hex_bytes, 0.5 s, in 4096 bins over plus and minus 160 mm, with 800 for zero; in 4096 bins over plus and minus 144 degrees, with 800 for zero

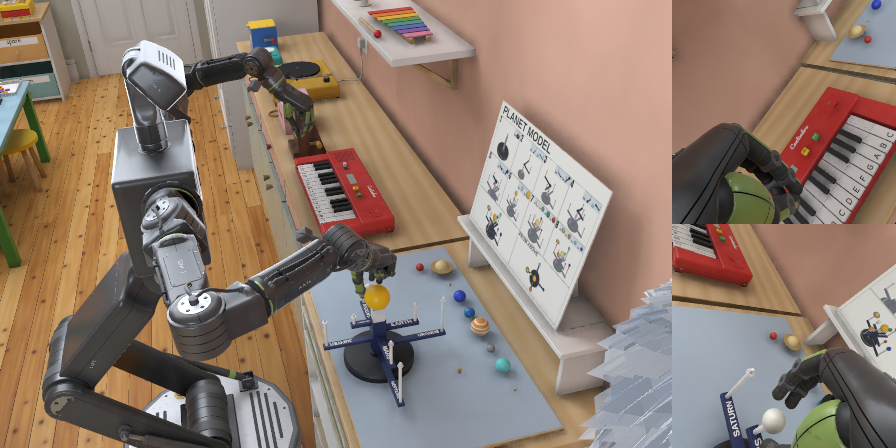R 24 864 1094, 3 99 10, 53 -10 84, 36, tips 15 21 124, 24 73 125, 6 73 126, -10 41 63, -22 39 56. L -141 787 1689, 0 100 0, -98 0 20, 0, tips 15 -43 124, 24 -51 125, 5 -51 125, -10 -41 61, -22 -40 55. Base. Camera 1802, -3 54 84, 100 5 0

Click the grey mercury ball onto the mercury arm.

81082365D8008008009EB8008008008008008008008008008017F381A8057FF813800800800800800800FF5800800800800800800800800800800800800800800800800800800
